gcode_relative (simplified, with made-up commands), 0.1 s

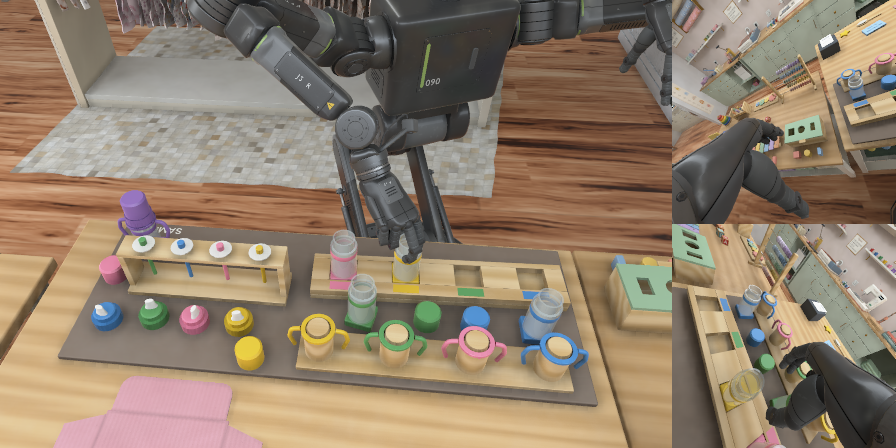R 448 -265 161, 1 1 -100, 96 29 2, 60, tips 15 9 124, 24 84 125, 6 84 125, -10 40 66, -22 39 60. L 373 245 351, 0 0 -100, -100 0 0, 96, tips 15 12 123, 21 -106 124, 4 -106 125, -13 -107 122, -28 -104 102. Base. Camera 1028 -556 855, -67 20 -71, 30 95 -1

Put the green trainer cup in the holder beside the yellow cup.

T1 G91 G1 X8.9 Y-18.4 Z0.5 A0.1 B0.0 C-3.0 S59.9
T2 G91 G1 X0.1 Y-0.6 Z0.1
